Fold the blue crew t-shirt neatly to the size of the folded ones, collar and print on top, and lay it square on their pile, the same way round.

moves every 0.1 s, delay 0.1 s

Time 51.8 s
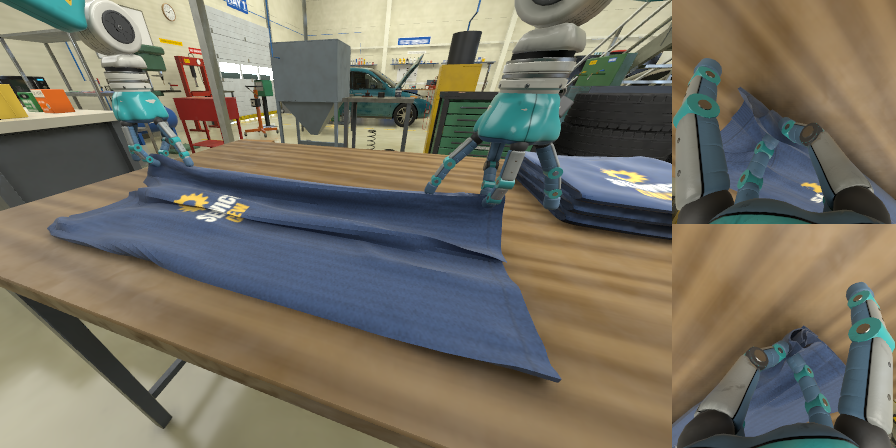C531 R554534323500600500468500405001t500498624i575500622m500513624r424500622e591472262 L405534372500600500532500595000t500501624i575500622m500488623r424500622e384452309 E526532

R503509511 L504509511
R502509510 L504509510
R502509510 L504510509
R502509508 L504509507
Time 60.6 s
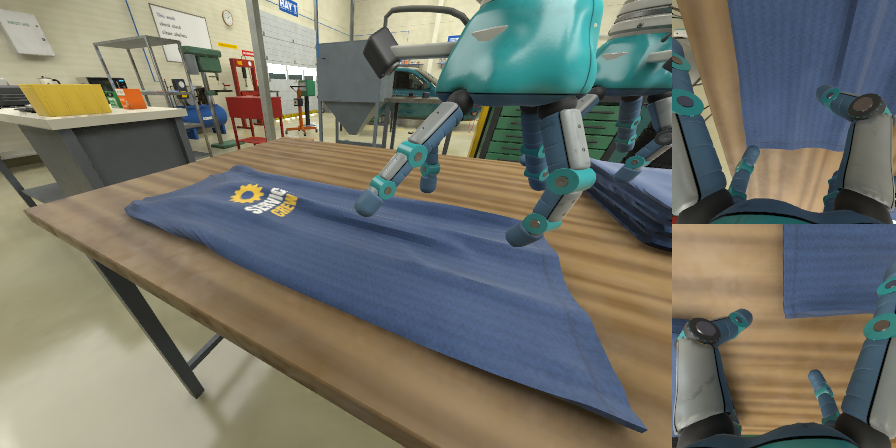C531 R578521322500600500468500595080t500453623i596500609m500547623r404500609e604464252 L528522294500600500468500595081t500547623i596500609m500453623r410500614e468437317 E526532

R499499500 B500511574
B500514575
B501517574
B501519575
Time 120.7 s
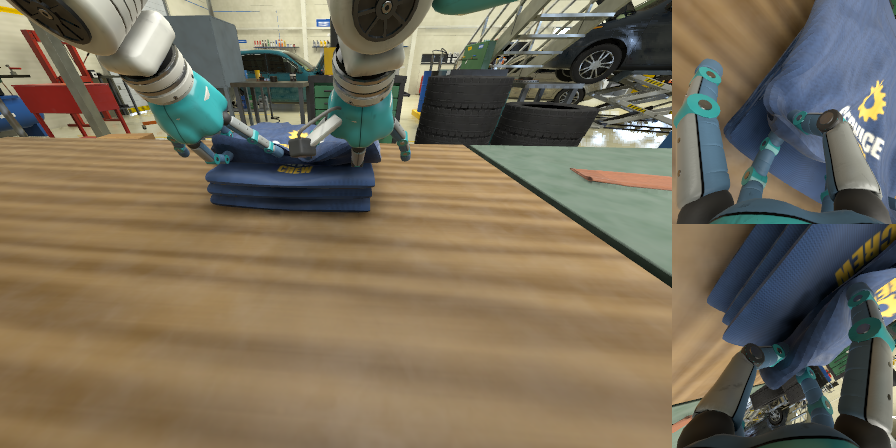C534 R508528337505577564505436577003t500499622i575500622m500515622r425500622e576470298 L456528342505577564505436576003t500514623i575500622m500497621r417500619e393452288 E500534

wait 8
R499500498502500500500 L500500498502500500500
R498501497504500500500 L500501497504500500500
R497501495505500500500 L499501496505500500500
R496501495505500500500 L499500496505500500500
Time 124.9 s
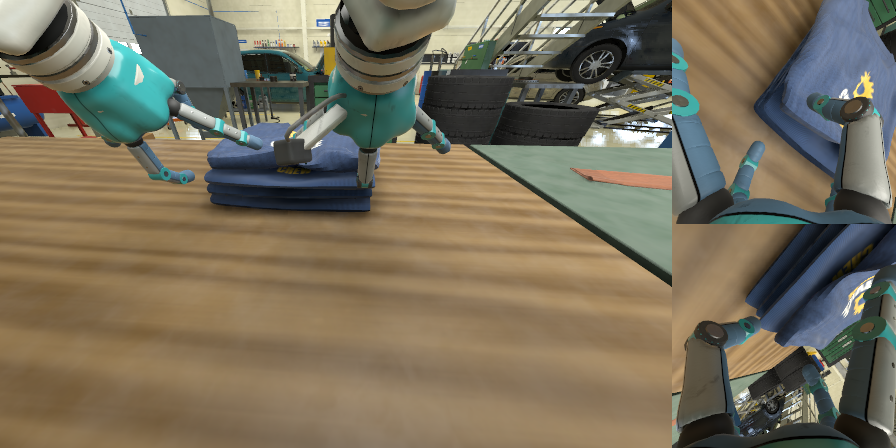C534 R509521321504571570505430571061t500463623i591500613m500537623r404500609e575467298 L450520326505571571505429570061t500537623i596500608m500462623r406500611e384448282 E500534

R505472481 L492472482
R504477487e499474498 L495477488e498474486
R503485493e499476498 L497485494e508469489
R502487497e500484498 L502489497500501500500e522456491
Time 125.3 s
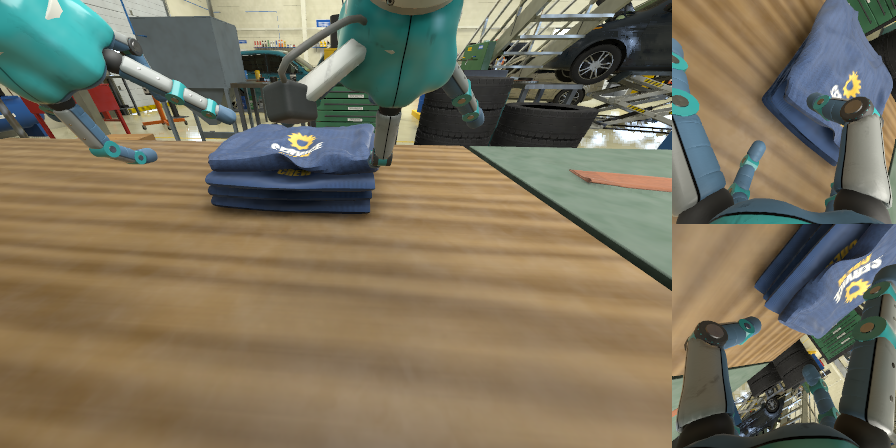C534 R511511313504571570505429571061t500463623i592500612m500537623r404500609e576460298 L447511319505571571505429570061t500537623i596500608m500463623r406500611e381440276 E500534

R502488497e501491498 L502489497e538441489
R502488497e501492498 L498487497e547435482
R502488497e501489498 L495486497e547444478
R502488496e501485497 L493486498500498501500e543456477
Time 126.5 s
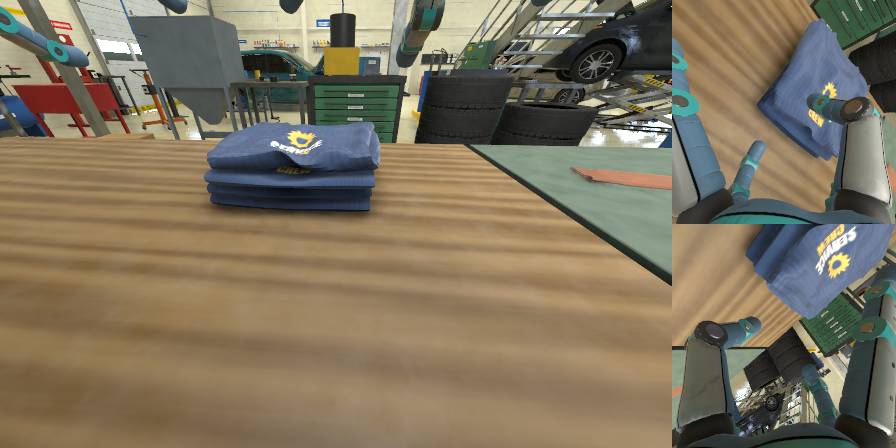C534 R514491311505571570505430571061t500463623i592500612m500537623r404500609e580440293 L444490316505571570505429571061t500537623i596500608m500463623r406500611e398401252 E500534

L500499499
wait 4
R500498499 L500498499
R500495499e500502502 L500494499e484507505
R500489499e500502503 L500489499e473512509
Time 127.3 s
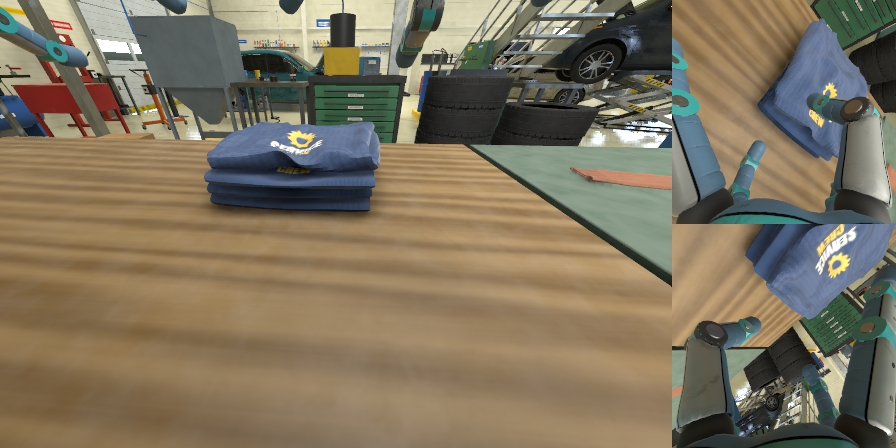C534 R514491311505571570505430571061t500463623i592500612m500537623r404500609e580440293 L444490316505571570505429571061t500537623i596500608m500463623r406500611e398401252 E500534

R499484500e500498503 L499485499e472510510
R500480500e500493502 L500480499e476505508
R501476499e500489501 L501475499e479502506
R500473498e500488501 L500472499e481500503
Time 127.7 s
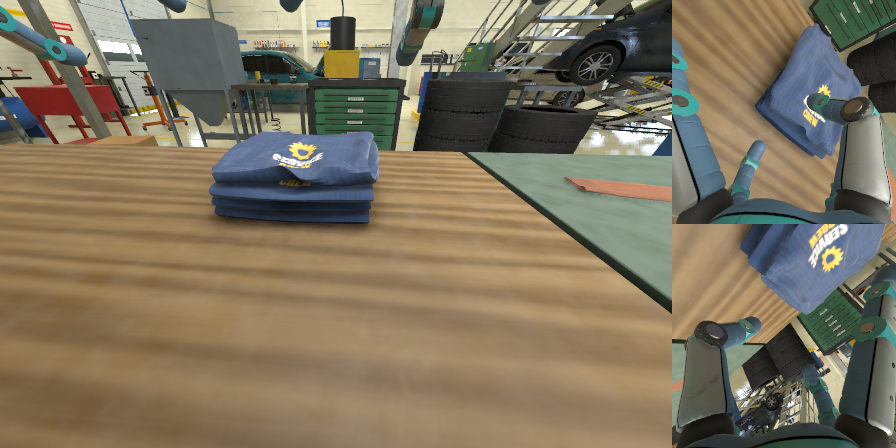C534 R514490311505571570505430571061t500463623i592500612m500537623r404500609e580446294 L444490316505571571505429571061t500537623i596500608m500463623r406500611e387412255 E500534

R500475499e500487501 L499475499e485497503
R500478499e500487501 L500478500e490493504
R500479500e499486501 L501479500e493491504
R500480500e499486501 L501480499e493491504
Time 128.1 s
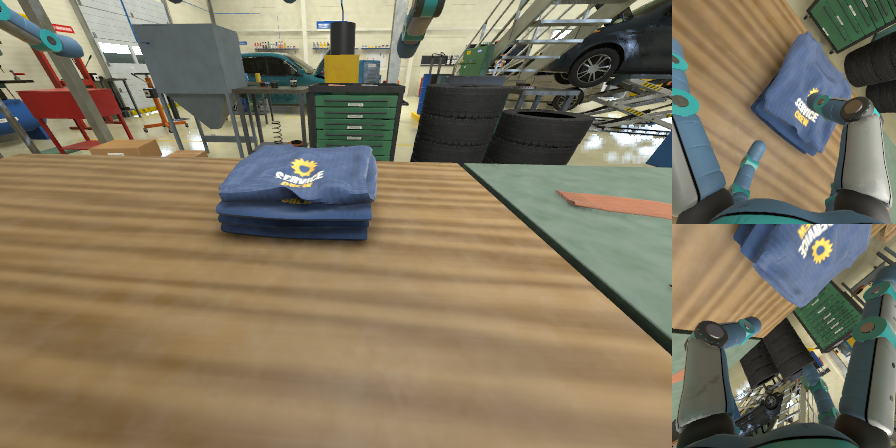C534 R514489311505571570505430571061t500463623i592500612m500537623r404500609e580449294 L444489317505571571505429570061t500537623i596500608m500463623r406500611e381419257 E500534

R500479499e500486501 L500479499e493491503
R500479499e500487501 L500480499e494491503
R500480499e499486501 L500480499e494490503
R500480499e499485501 L500480499e495489503
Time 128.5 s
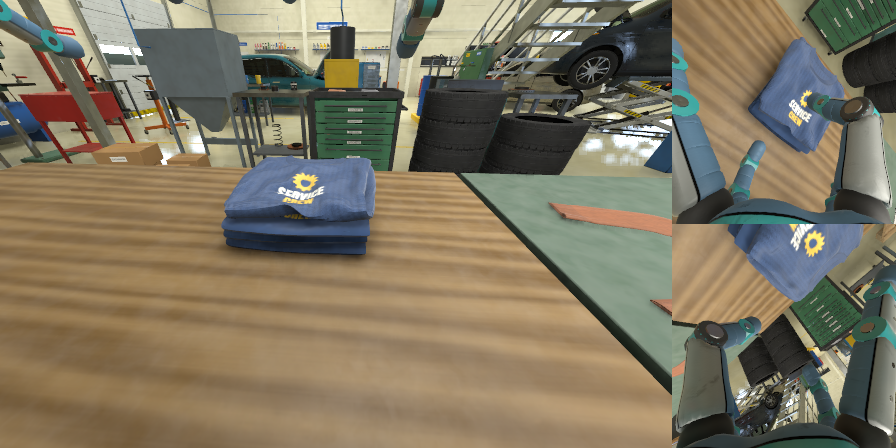C534 R514489311505571570505430571061t500463623i592500612m500537623r404500609e580452295 L444489317505571571505429570061t500537623i596500608m500463623r406500611e378424258 E500534

R500480499e499486501 L500480499e495489503
R500479499e499487501 L500479499e495490503
R500479499e499486501 L500479499e495490503
R500478499e499485501 L500479499e495489503
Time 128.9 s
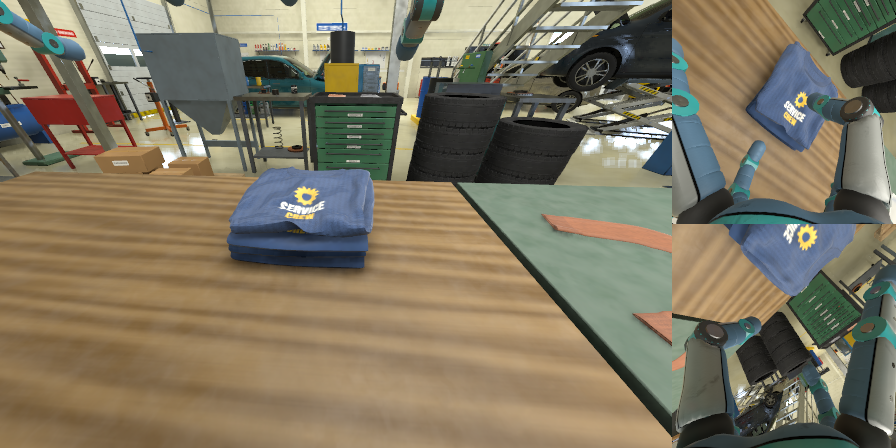C534 R514489311505571570505430571061t500463623i592500612m500537623r404500609e580454295 L444489317505571571505429570061t500537623i596500608m500463623r406500611e376428259 E500534

R500478499e499485501 L501478499e496489503
R500480500e500487501 L501479499e496490503
R500482500e499488501 L500482500e496491503
R500481499e499488501 L500482500e496491503
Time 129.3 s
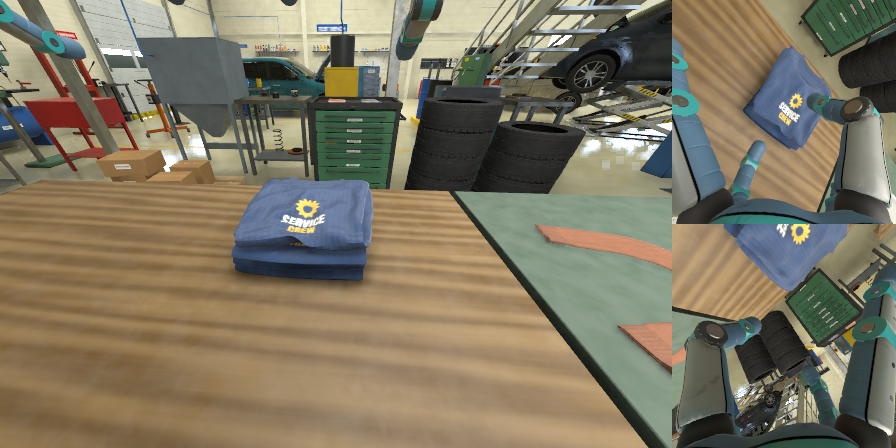C534 R514489311505571570505430571061t500463623i592500612m500537623r404500609e580456295 L444489317505571571505429570061t500537623i596500608m500463623r406500611e374432261 E500534

R500481499e499488501 L500481499e496491503
R500481499e499489501 L500481498e496492503
R500480499e499489501 L500480499e496493503
R500482499e499491501 L500482499e496494503
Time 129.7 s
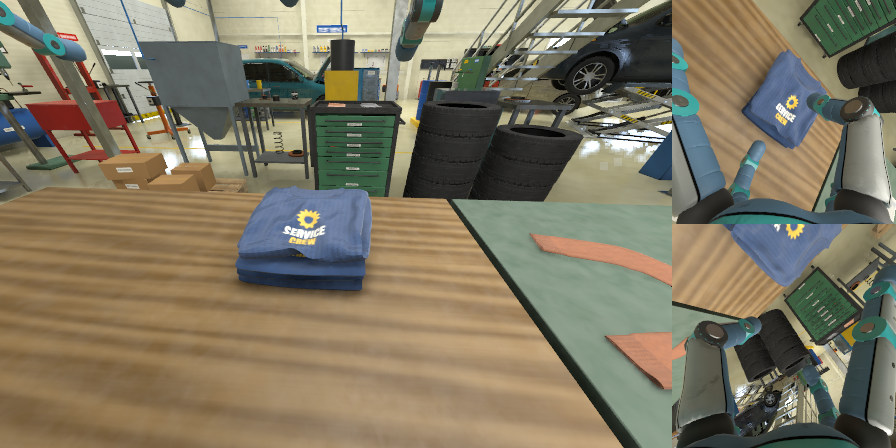C534 R514489311505571570505430571061t500463623i592500612m500537623r404500609e580459295 L444489317505570571505429570061t500537623i596500608m500463623r406500611e373436262 E500534

R500483499e498493501 L500483499e496496504
R500485499e498494501 L500485499500501500500e496499505
R500488499e499494501 L500489499e496502507
L500494499e497507506
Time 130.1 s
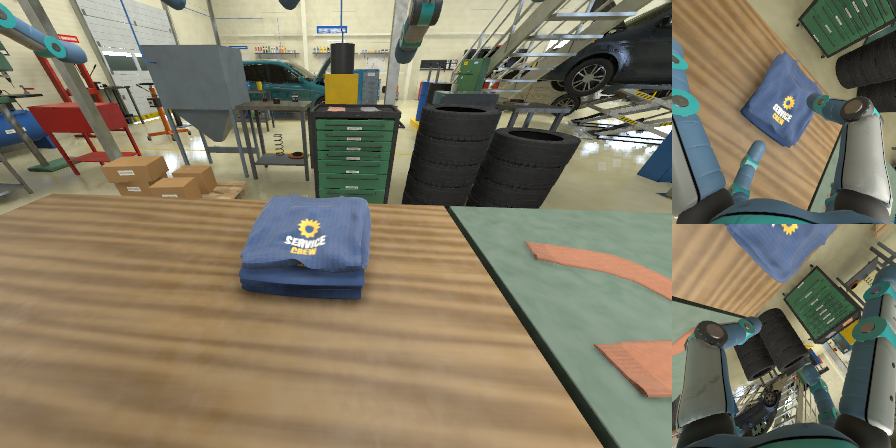C534 R514490311505571570505430571061t500463623i592500612m500537623r404500609e579463296 L444490317505571571505429570061t500537623i596500608m500463623r406500611e371441264 E500534

Le499507503
hold
hold
hold
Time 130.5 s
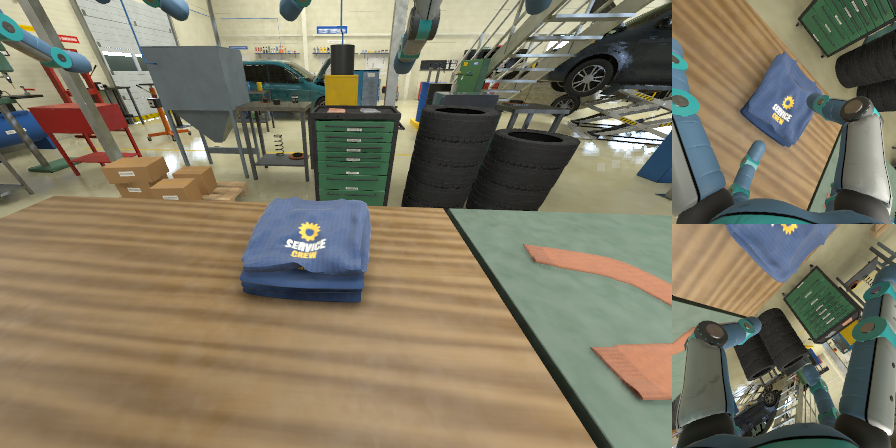C534 R514492311505571570505430571061t500463623i592500612m500537623r404500609e579464296 L444491317505571571505429570061t500537623i596500608m500463623r406500611e371445265 E500534

hold
R500500499 L500500499
R500504499e500505500 L500504499e499514503
R500509499e500511500 L500509499e498525504
R500513499e500516500 L500513499e498529504
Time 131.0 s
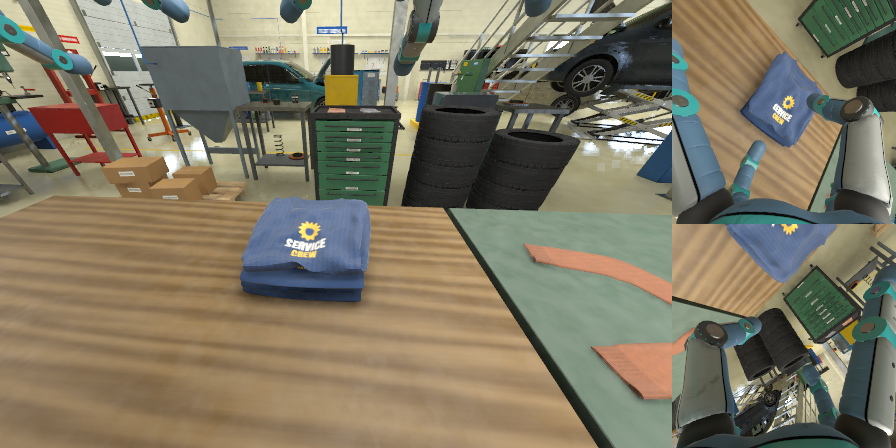C534 R514492311505571570505430571061t500463623i592500612m500537623r404500609e579463296 L444492317505571571505429570061t500537623i596500608m500463623r406500611e370446266 E500534

R500517499e500518500 L500517500e499530504
R500520499e500520500 L501521499e499532504
R500525499e500524500 L501525499e499536504
R500523499e500524500 L500523499e499534503
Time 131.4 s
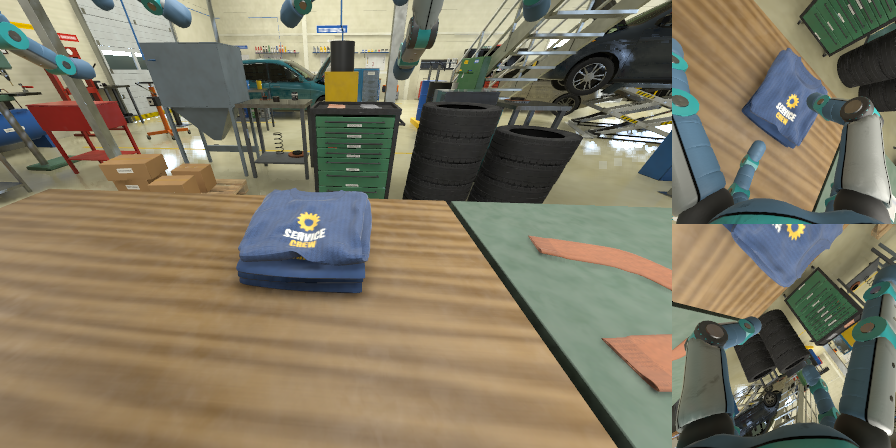C534 R514493311505571570505430571061t500463623i592500612m500537623r404500609e579463296 L444493317505571571505429570061t500537623i596500608m500463623r406500611e370451268 E500534

R500522499e500523500 L500522499e499531502
R500521499e500523500 L500521499e499530502
R501521499e500523500 L500521499e500530502
R500520499e500522500 L500520499e500529502
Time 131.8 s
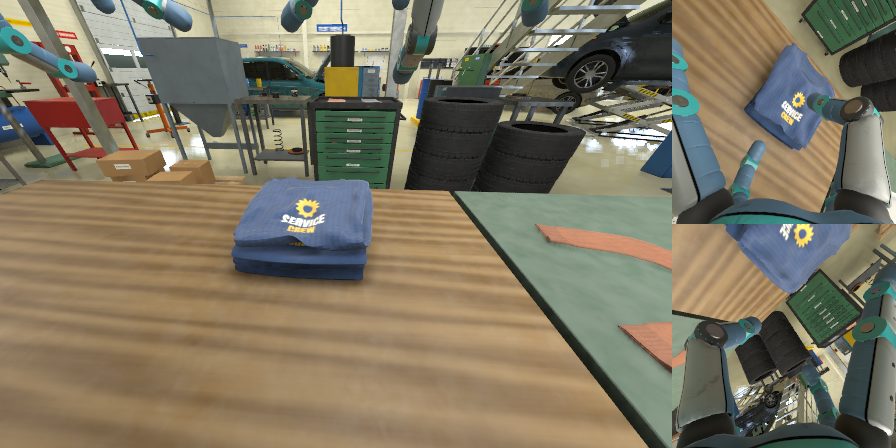C534 R514493311505571570505430571061t500463623i592500612m500537623r404500609e579463296 L444493317505571571505429570061t500537623i596500608m500463623r406500611e370455269 E500534

R500520499e500522501 L500520499e500529502
R500521499e500522501 L500521499e500529502
R500521499e500522501 L500522499e500529502
R500521500e500522501 L500521499e500529502
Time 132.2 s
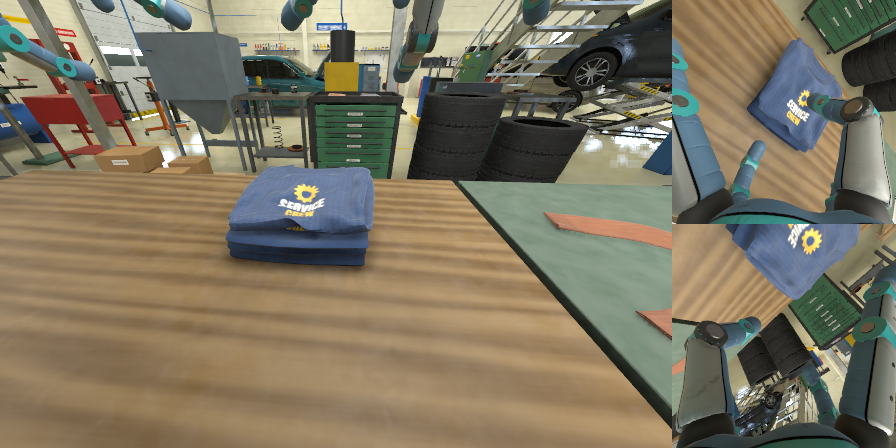C534 R514493311505571570505430571061t500463623i592500612m500537623r404500609e579463296 L444493317505571571505429570061t500537623i596500608m500463623r406500611e370458269 E500534

R500521500e500522501 L500521499e500529502
R500522499e500522501 L500522499e500529502
R500522499e499522501 L500522499e500529502
R500520499e499522501 L500521500e500528502
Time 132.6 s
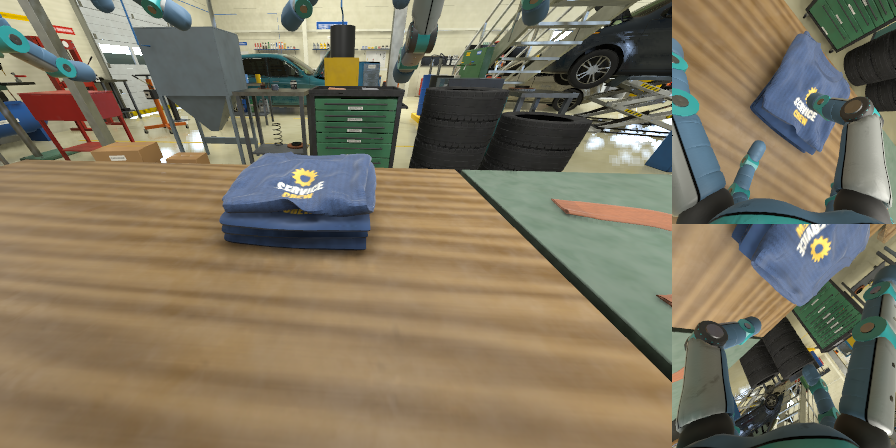C534 R514493311505571570505430571061t500463623i592500612m500537623r404500609e579463297 L444493317505571571505429570061t500537623i596500608m500463623r406500611e370460270 E500534

R500521499e499522501 L500521500e501529503
R500521499e500522501 L500521499e500528502
R500521499e500522502 L500521499e500529503
R500519499e500520502 L500519499e501527503
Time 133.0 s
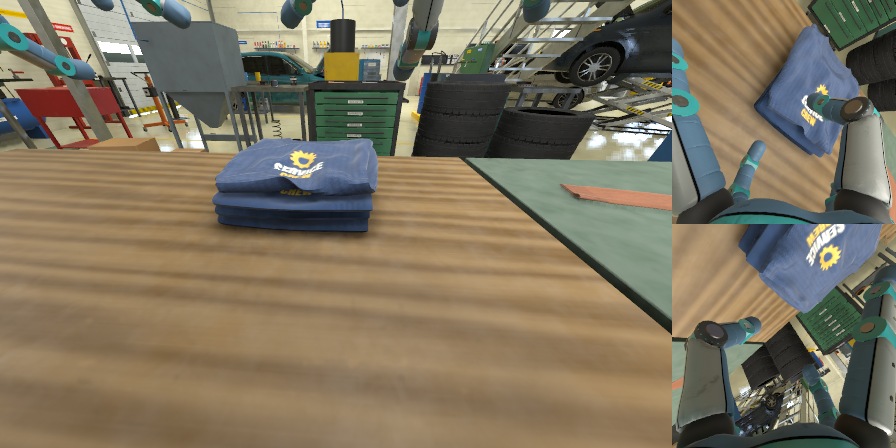C534 R514493311505571570505430571061t500463623i592500612m500537623r404500609e579462297 L444492317505570571505429570061t500537623i596500608m500463623r406500611e370462271 E500534

R500521499e499520502 L500520499e501529503
R500522499e500521502 L501521499e500531504
R500519499e499519502 L501519499e501530504
R500514499e499514501 L500514499e502530505
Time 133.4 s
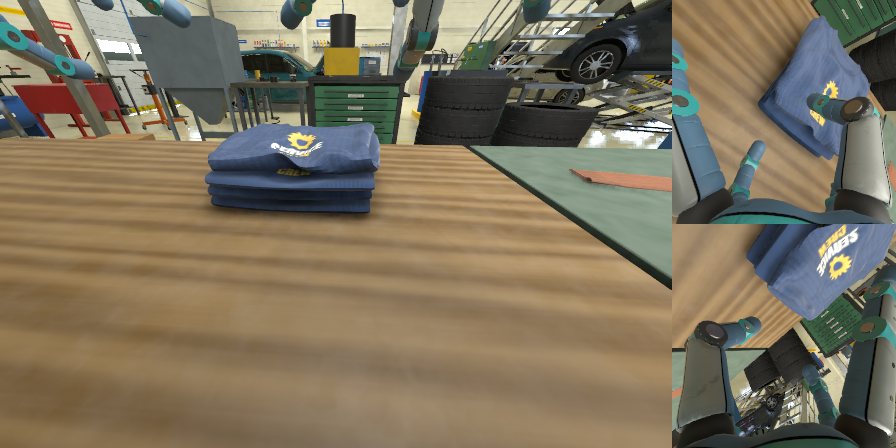C534 R514493311505571570505430571061t500463623i592500612m500537623r404500609e579462298 L444493316505571571505429570061t500537623i596500608m500463623r406500611e370466273 E500534

R500513499e499514502 L500513499e505539507
R500512499e499514502 L500513499e508547510
R500508499e499511501 L500508500e509541509
Re500505501 L500503499e507526506
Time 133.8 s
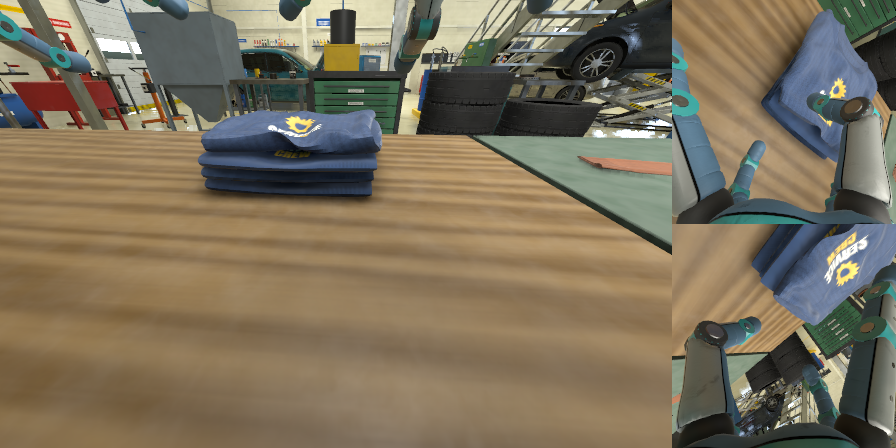C534 R514491311505571570505430571061t500463623i592500612m500537623r404500609e578460298 L444491316505571571505429570061t500537623i596500608m500463623r406500611e373474275 E500534

Le503513503
hold
R500500500
hold
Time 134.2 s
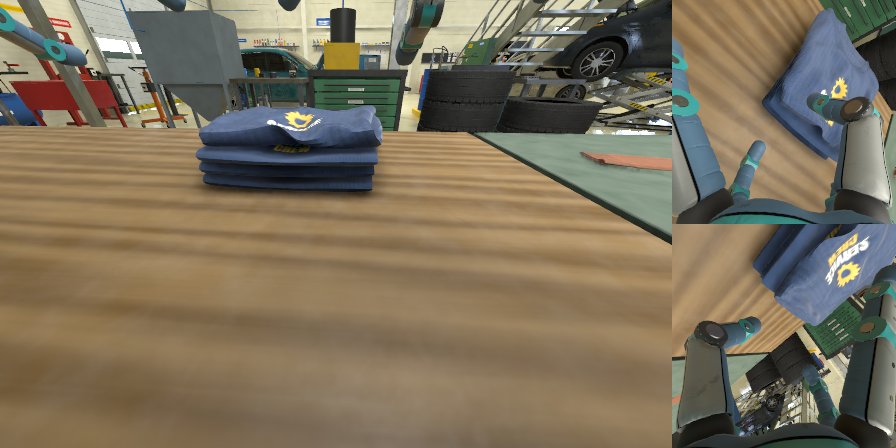C534 R514490311505571570505430571061t500463623i592500612m500537623r404500609e578460299 L444490316505570571505429570061t500537623i596500608m500463623r406500611e375480277 E500534

Lr497500497
Lt500495501i497500503m500501501r501500501
Lt500482503i481500514m500506504r515500510
Lt500464500i448500524m500512506r548500521
Lt500451490i436500521m500517506r561500519
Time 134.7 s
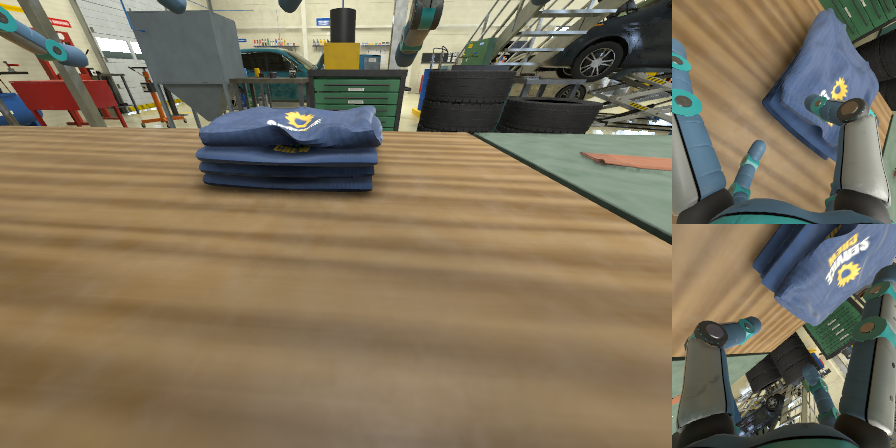C534 R514490311505571570505430571061t500463623i592500612m500537623r404500609e578460299 L444490316505570571505429570055t500532625i593500611m500464625r409500613e375480277 E500534

Lt500455484i441500511m500516504r558500511
Li464500502m500511501
Li482500499
Lt500495496i491500499m500504499r510500499
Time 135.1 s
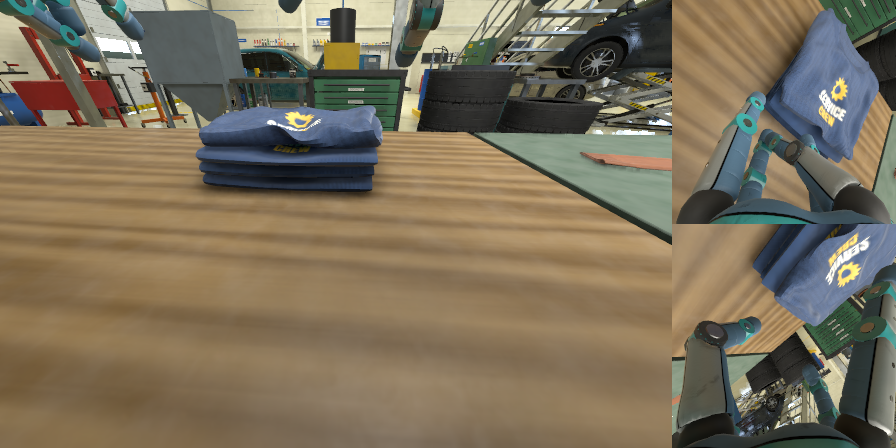C534 R514491311505571570505430571061t500463623i592500612m500537623r404500609e578460299 L444490316505570571505429570000t500482615i529500632m500476632r470500632e375480277 E500534

Ri503500497 Lt500495495i492500499m500506499r508500499
Rt500505501i499500501m500498501r504500503 Lt500494495i494500499
Rt500518503i485500510m500494504r523500515 Lt500496497
Rt500536500i462500518m500488506r551500523 Lm500506499
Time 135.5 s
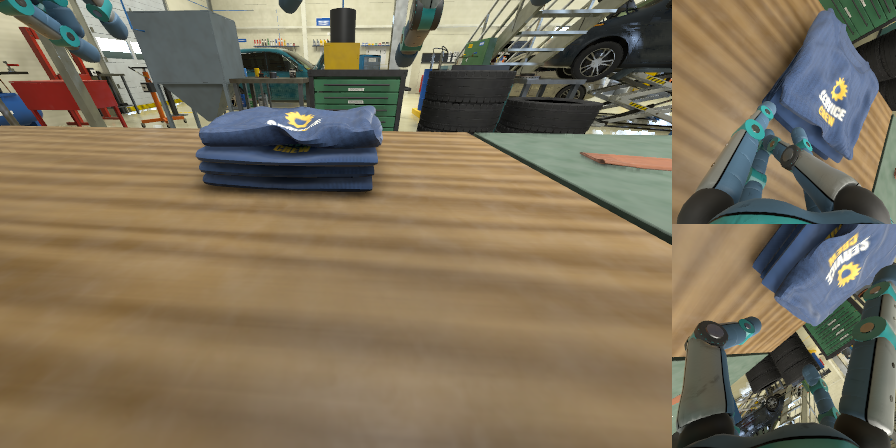C534 R514491311505571570505430571060t500464623i592500613m500537623r405500609e578460299 L444490316505570571505429570000t500481614i519500631m500476632r481500631e375480277 E500534

Rt500549490i442500518m500484506r562500519 Lt500497497
Rt500545484i441500510m500485504r556500510
Lm500503499
hold
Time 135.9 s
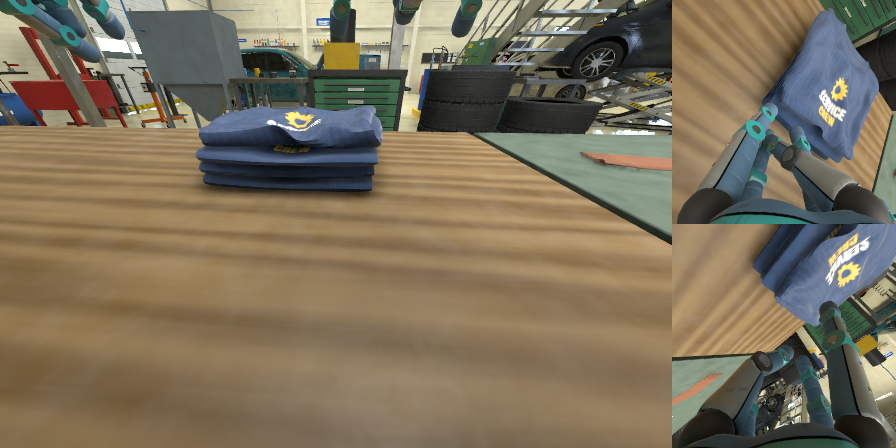C534 R514491311505571570505430571001t500511619i544500632m500525631r460500632e578460299 L444490316505570571505429570000t500482615i518500631m500476632r482500631e375480277 E500534

Rt500505496i489500499m500494499r509500499 Lm500502499
Rt500505495i494500499m500495499r507500499 Lm500502499
R502499501501497497500t500506495e504492499 L498500501
R505500504502492492500t500504496m500496499e507482496 L495501505501501499500m500503499
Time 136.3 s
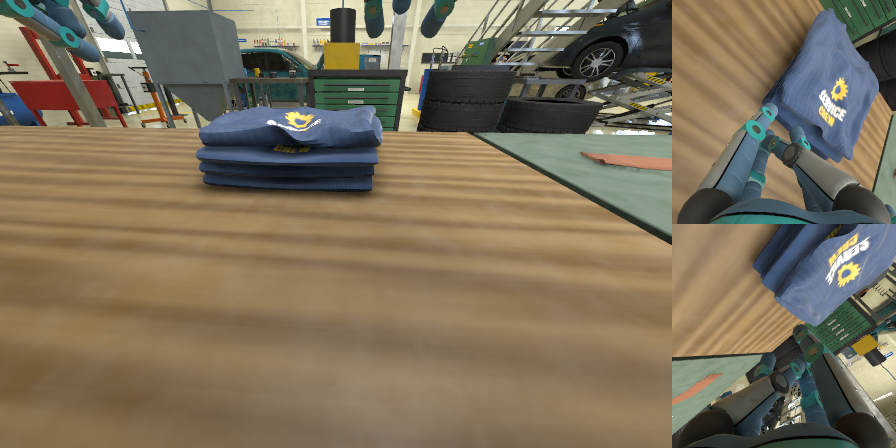C534 R514491311505571570505430571000t500518615i520500631m500524632r478500631e578460299 L444490316505570571505429570000t500481614i518500631m500476631r482500631e375480277 E500534

R507500506502489488500t500503497m500494499e510478495 L493501507503501499500t500497497
R508501506502488487500e512476494 L492502508503501499500t500497498
R509502507502488488500r501500500e511475492 L492503509503501500500t500496497m500503499
R509502508502488488500e512477492 L491503510503502500500t500497498
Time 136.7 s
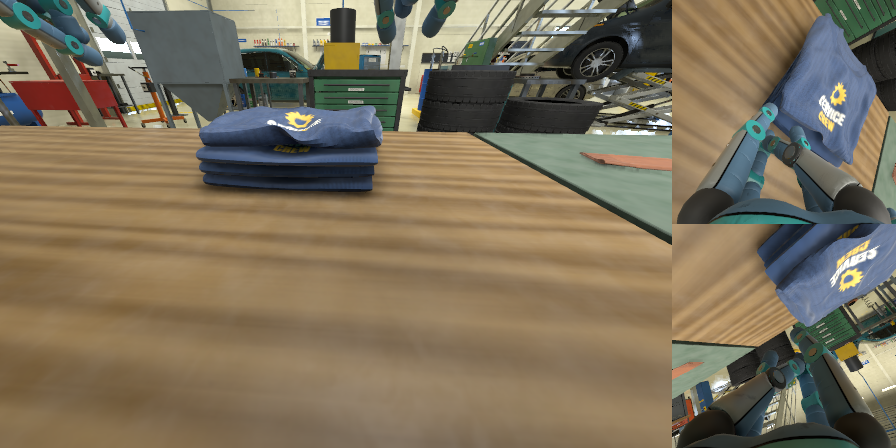C534 R517491313505568573484429568000t500518615i518500630m500524632r482500631e582452297 L441491319506568573505427568000t500481614i518500631m500476631r482500631e371481273 E500534

R510501509502488487500m500497499e512484493 L491504511504502500500
R510501509503488487500e511490494 L490504512504501499500
R510502510503489487500m500498499 L491504512504501499500
R510503510503489487500m500499499 L491503513504501499500t500497498
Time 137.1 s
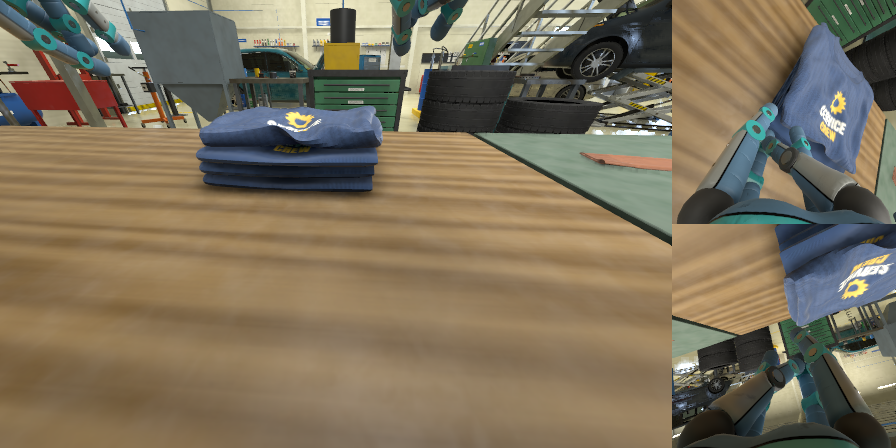C534 R521492317504565576459432561000t500518615i518500630m500524631r482500631e587444294 L437493324508565576506424564000t500480614i518500631m500476630r482500631e367483268 E500534

R511503511503489487500 L490504514504501500500
R511504512503489487500t500504497m500497499 L490505514505501500500
R510503512504489487500 L491505514505501499500
R510503512504489486500 L491505515504501499500t500497498
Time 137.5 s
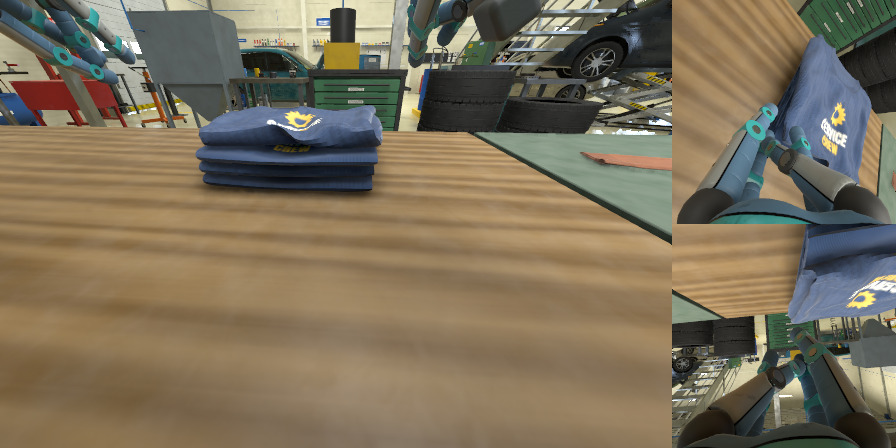C534 R525494322504561579438440549000t500519614i518500630m500524631r482500631e592443292 L433495331510560580507420559000t500480613i518500631m500476630r482500631e364485263 E500534

R510504513504489486500t500502498 L492505516504502499500
R509505514504490486500e509503498 L493506517505502499500
R509505514504490486500e508504498 L493506517505501500500
R508505515504490486500t500503498 L495506517505501500500
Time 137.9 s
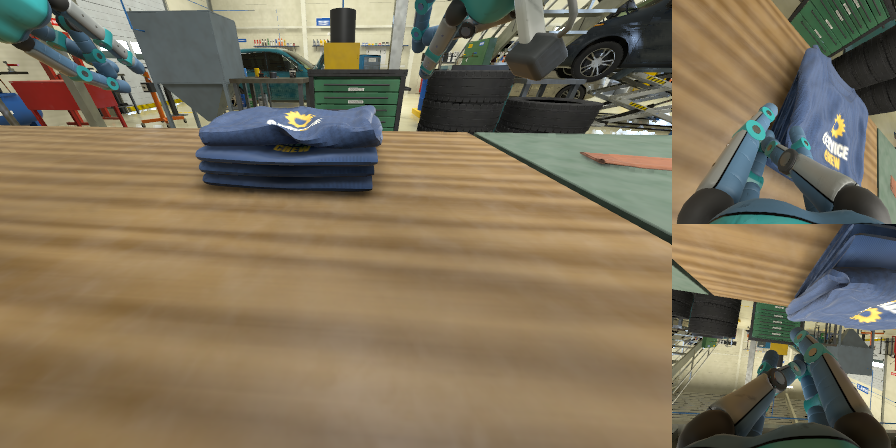C534 R529496328503556583419452535000t500519614i518500630m500524631r482500631e596443290 L430498338513555583507416554000t500480613i518500631m500476630r482500631e363488259 E500534

R508505515504490486500 L496506517505502499500
R507506516504490485500 L497507518505502499500
R507507516504491485500 L497507519505501499500e503508501
R507507516505491485500 L498508520504501499500
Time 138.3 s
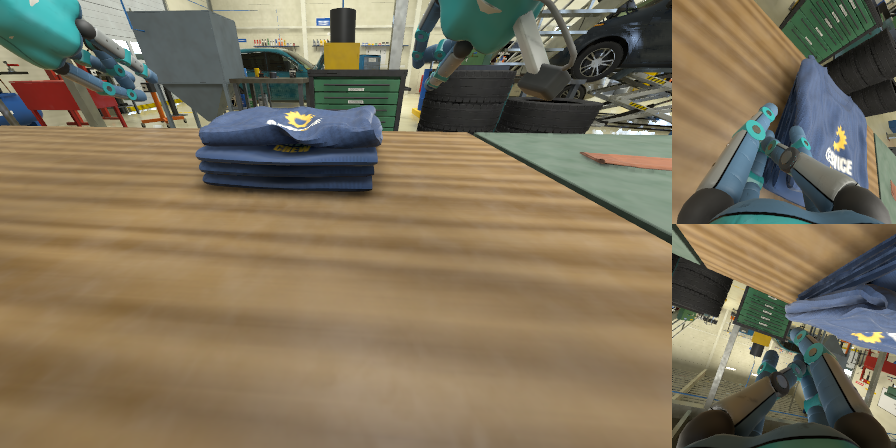C534 R533499335501550586407470519000t500520614i518500630m500524631r482500631e599444289 L428501346515548586508413548000t500480613i518500631m500476630r482500631e363492259 E500534

R507507516505491485500m500496499 L498508520505501499500
R507508517505491485500 L498508520505501499500
R505506512503494490500 L498505514504501499500
R502502505501497495500 L499501506
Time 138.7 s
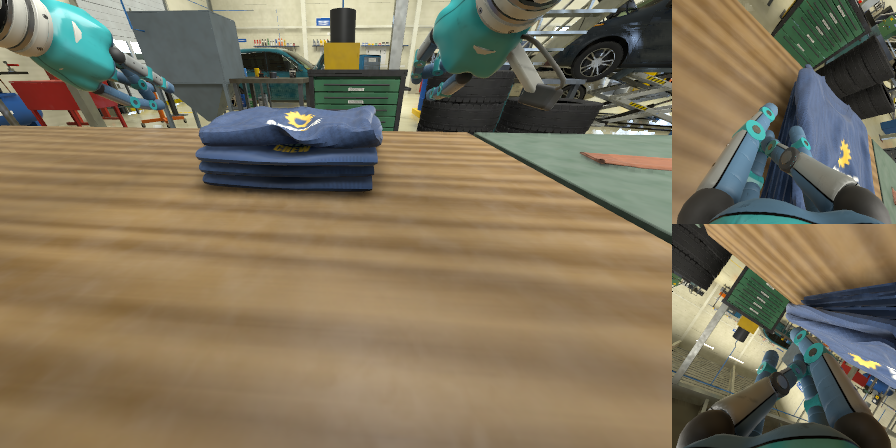C534 R536503343500544590401491505000t500520613i518500630m500524630r482500631e599445289 L427505355517542589508409542000t500480613i518500631m500476630r482500631e366496260 E500534

hold
hold
R500500500501500500500 L500499501
R503503507502497494500 L499502508502501500500
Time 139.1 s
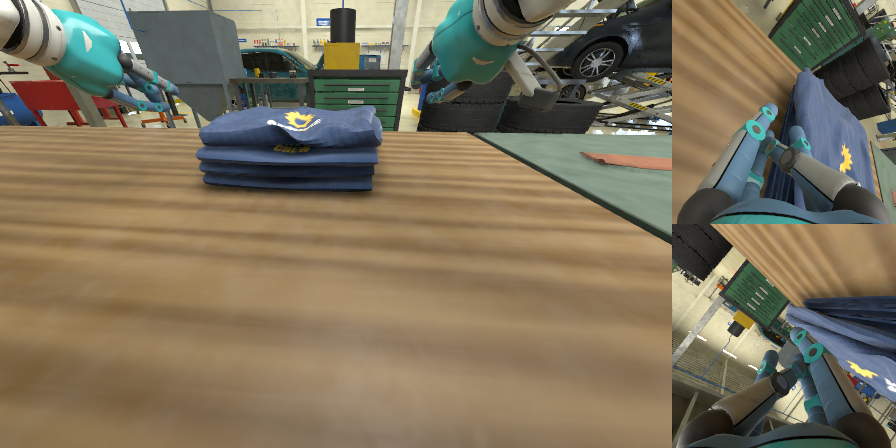C534 R536504344500543590400495502000t500520613i518500630m500524630r482500631e599445289 L427506357518541590507409540000t500480613i518500631m500476630r482500631e366497260 E500534

R505507514504494488500e496499502 L499506516504501499500
R505508517505492485500 L499509521504501499500
R505509517505492485500 L499509522504501499500
R506509518505493485500 L499508521505502499500
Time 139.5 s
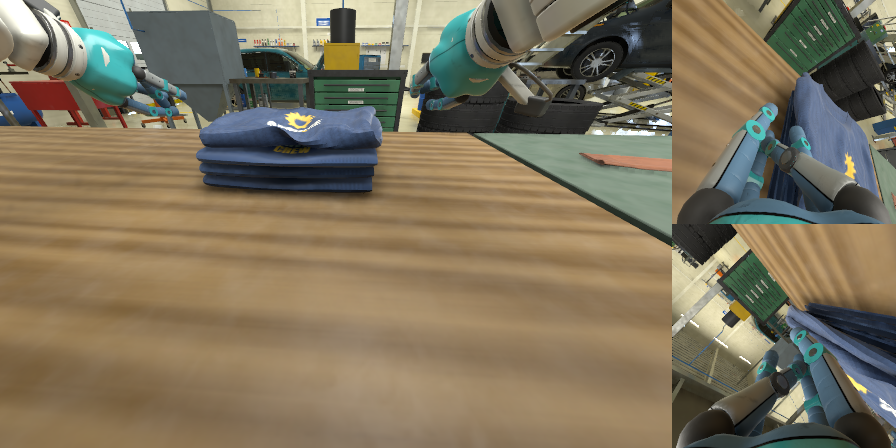C534 R538507349499539592401510495000t500520613i518500630m500524630r482500631e598445290 L427509363519537591507407536000t500480613i518500631m500476630r482500631e369500262 E500534

R506509518505493484500 L500507521505502499500
R504509517504493484500 L500507521504501499500
R504508517504493484500t500503497 L500507521504501499500
R504508517505494484500 L500507521504501499500
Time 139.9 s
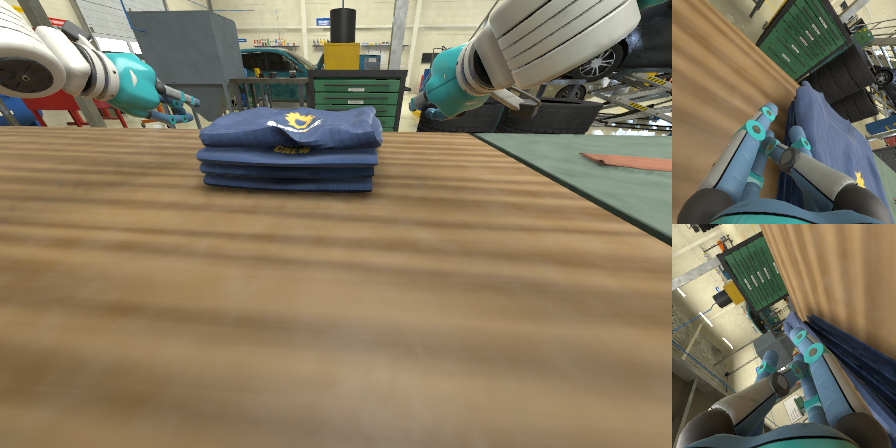C534 R540511357497533594407533486000t500520613i518500630m500524630r482500631e596447292 L427513372522531593506405530000t500480613i518500631m500476630r482500631e373505265 E500534

R503508517505494484500 L500507520504501500500
R502507517504494485500t500504497e487503505 L501506520504501500500e515511510
R502506517504494484500e486502505 L502505519503501499500e518513509
R501506516505495484500 L502505519503501499500e519512509
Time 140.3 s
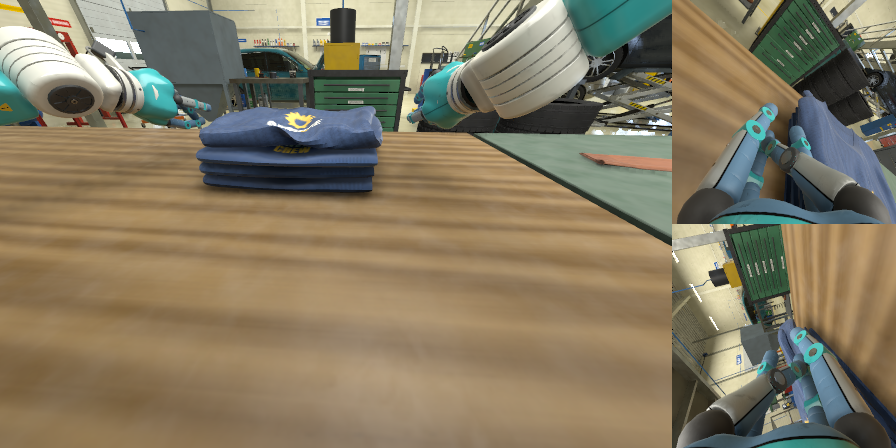C534 R542515365496528596419555480000t500520613i518500630m500524630r482500631e591449294 L427516382524525594506403525000t500480613i518500631m500476630r482500631e379508269 E500534

R501506516505495484500t500502498e491510505 L502504519503500499500e519509510
R500507516504495484500t500503497e495514504 L502505518503500499500e518508510
R500505516504496484500m500497500e494512504 L502503518e518505511
R499505514504496484500e493512504 L503504517502501500500e518503511
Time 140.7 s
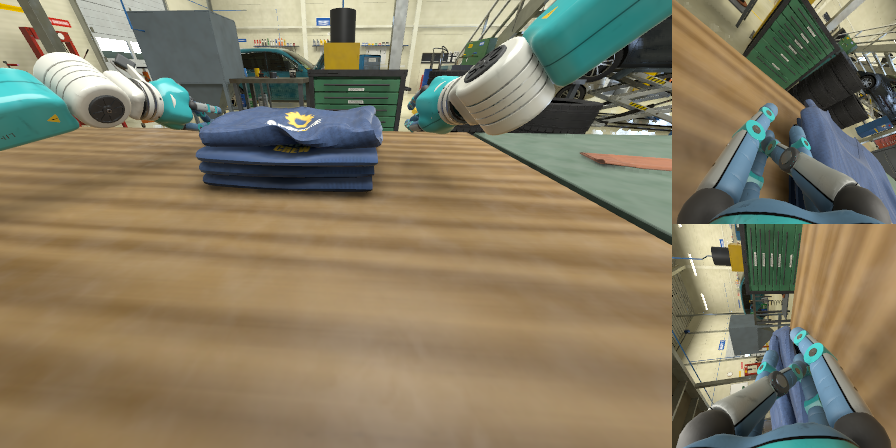C534 R542518373494523597436574479000t500520613i518500630m500524630r482500631e587452295 L428519390525521594505402521000t500480613i518500631m500476630r482500631e387512273 E500534

R499505514504496484500e495513503 L503504517502501499500e518501511
R498505514504496484500e493512503 L503503516502501499500e516499511
R498505514504496484500e493512503 L504503516502501500500e514495512
R498504513504496484500e494513502 L504503515502500500500
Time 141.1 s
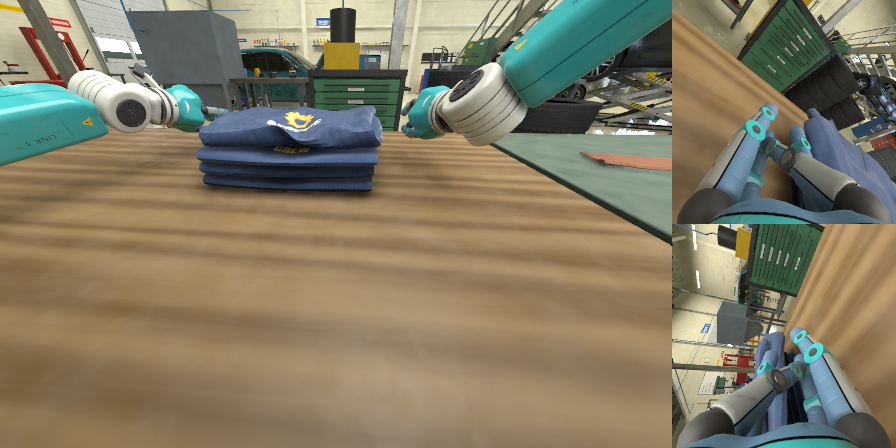C534 R541521379494520598457588480000t500521613i518500630m500525631r482500631e584457297 L429521398526519595504402518000t500480613i518500631m500476630r482500631e394512278 E500534

R499504512503497484500e496514502 L504502514502500499500
R498503512503497484500e496514502 L504503513
R497503512503497484500e492511502 L504501513501501500500
R498504510503497484500t500503497e493512502 L504503512501501500500
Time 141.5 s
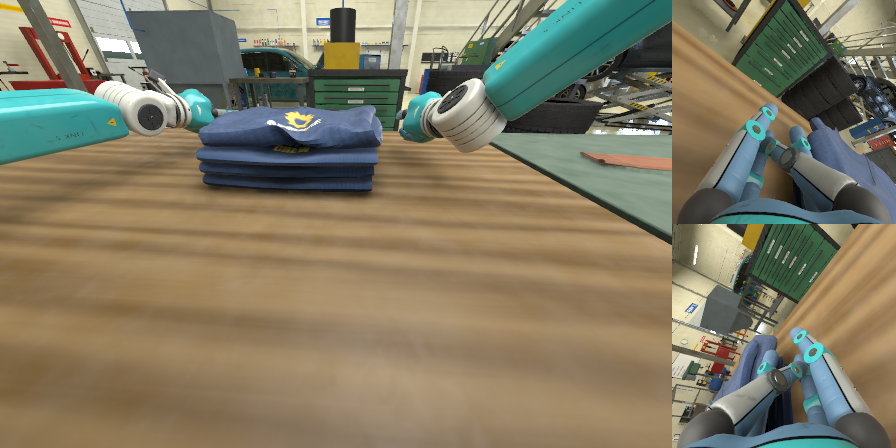C534 R541523385493517598480596482000t500521613i518500630m500525631r482500631e582463298 L431523404527516595504401515000t500480613i518500631m500476630r482500631e400508284 E500534

R498502510503497485500m500497499e495510501 L502500511
R499502509503498490500e495511501 L504502509501500499500
R498501507t500504496m500497499 L502501509
R498500504 L500498505501500500500
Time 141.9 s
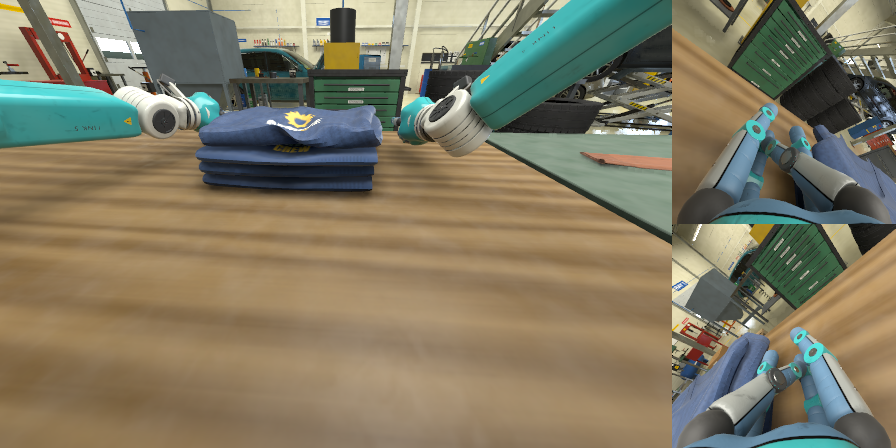C534 R540525390492514599501599486000t500521613i518500630m500525631r482500631e580467299 L433524410528514595503401514000t500480613i518500631m500476630r482500631e404501289 E500534

Rt500504496m500496499 L500497501
Rt500504496
Rt500502498
Rt500504496
